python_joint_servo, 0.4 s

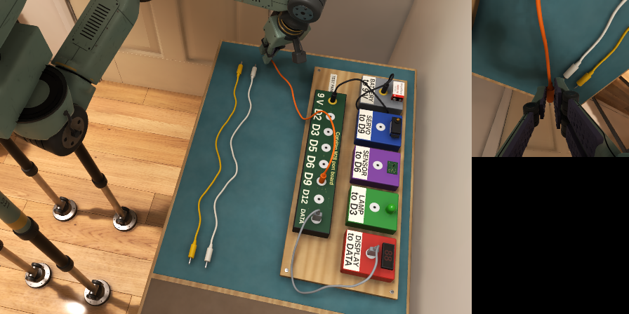R joints -77 111 90 87 79 111 47, 621 345 912, -30 22 -93, -80 -59 12, 11. Torso joints 570. Base. Camera 712 -429 1786, -11 47 -88, 98 21 -1
arm.servo_j([-1.346, 1.945, 1.572, 1.510, 1.375, 1.930, 0.827])
arm.gripper.move(0.011)
torso.move(0.570)
base.move(0.000, 0.000, 0.000)

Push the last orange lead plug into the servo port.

arm.servo_j([-1.400, 1.971, 1.364, 1.574, 1.392, 1.759, 0.418])
arm.gripper.move(0.000)
torso.move(0.569)
